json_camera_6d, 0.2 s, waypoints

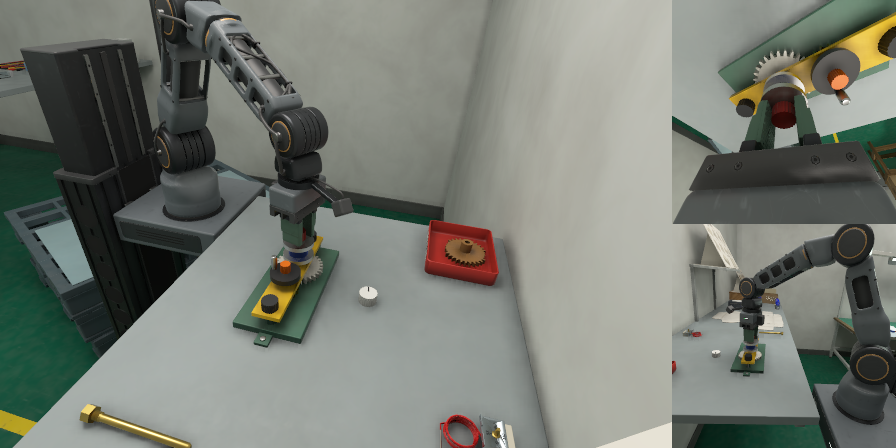R -69 15 680, -5 85 53, -52 43 -74, 27. Base. Camera 482, 5 -85 -53
{"arm": {"position": [-0.069, 0.015, 0.680], "rotation": [0.854, 0.315, -0.414, -0.517, 0.431, -0.739], "gripper": 0.027}, "base": [0.000, 0.000, 0.000]}

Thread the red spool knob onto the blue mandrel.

{"arm": {"position": [-0.069, 0.017, 0.681], "rotation": [0.853, 0.317, -0.415, -0.520, 0.429, -0.739], "gripper": 0.042}, "base": [0.000, 0.000, 0.000]}
